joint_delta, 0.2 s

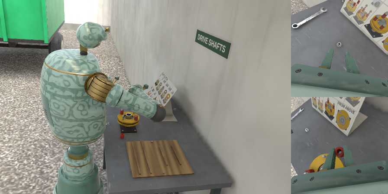R joints 67 20 -87 109 51 -80 -98, 465 49 178, 55 40 -73, 58 -81 0, 23. L joints 51 70 -83 121 31 -75 -66, 454 363 113, 67 20 -71, 29 -96 0, 33. Torso joints 424. Base. Camera -343 -1187 890, 51 76 -40, 85 -51 10

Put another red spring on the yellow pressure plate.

R491481483553480484510496 B500500500
